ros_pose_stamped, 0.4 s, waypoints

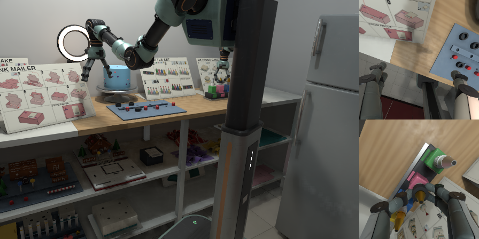R 388 -704 132, 4 -2 -100, 95 32 3, 23, tips 0 -20 145, 12 20 147, -12 20 146. L 589 196 220, 0 0 -100, 0 -100 0, 126, tips 0 75 145, 12 -74 147, -12 -74 147. Base. Camera -520 997 466, 56 -76 -32, -79 -61 6
right_pose: {position: {x: 0.3882, y: -0.7045, z: 0.1319}, orientation: {x: 0.581, y: 0.813, z: 0.005, w: 0.021}}
right_gripper: {position: 0.0225}
right_thumb: {thumb_x: 0.0000, thumb_y: -0.0197, thumb_z: 0.1448}
right_index: {index_x: 0.0115, index_y: 0.0197, index_z: 0.1468}
right_middle: {middle_x: -0.0115, middle_y: 0.0201, middle_z: 0.1462}
left_pose: {position: {x: 0.5891, y: 0.1957, z: 0.2202}, orientation: {x: -1.000, y: 0.000, z: 0.001, w: 0.001}}
left_gripper: {position: 0.1261}
left_thumb: {thumb_x: 0.0000, thumb_y: 0.0751, thumb_z: 0.1455}
left_index: {index_x: 0.0115, index_y: -0.0741, index_z: 0.1465}
left_middle: {middle_x: -0.0115, middle_y: -0.0741, middle_z: 0.1465}
base: {forward: 0.0000, left: 0.0000, turn_left: 0.000}

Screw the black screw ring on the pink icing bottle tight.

right_pose: {position: {x: 0.3898, y: -0.7024, z: 0.1300}, orientation: {x: 0.878, y: 0.477, z: -0.003, w: 0.021}}
right_gripper: {position: 0.0076}
right_thumb: {thumb_x: 0.0000, thumb_y: 0.0076, thumb_z: 0.1313}
right_index: {index_x: 0.0115, index_y: -0.0014, index_z: 0.1389}
right_middle: {middle_x: -0.0115, middle_y: -0.0013, middle_z: 0.1372}
left_pose: {position: {x: 0.5894, y: 0.1958, z: 0.2200}, orientation: {x: -1.000, y: 0.000, z: 0.001, w: 0.001}}
base: {forward: -0.0001, left: 0.0001, turn_left: 0.000}
